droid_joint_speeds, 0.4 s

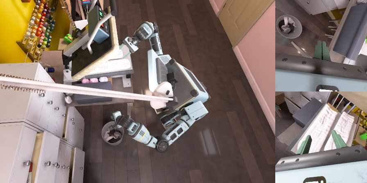R joints 59 121 37 116 112 -77 8, 452 -345 1071, 78 1 -62, 35 -83 43, 62. L joints 125 19 -55 82 -99 79 60, 681 7 819, 29 -59 -75, -4 -80 60, 1. Torso joints 132. Camera 727 413 1986, -24 -40 -88, -90 42 5

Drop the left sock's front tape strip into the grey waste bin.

[0.00, 0.00, 0.00, 0.00, 0.00, 0.00, 0.00, 0.44, -0.39, 0.18, -0.39, 0.31, -0.70, -0.42, -0.37, 1.00, 0.000]
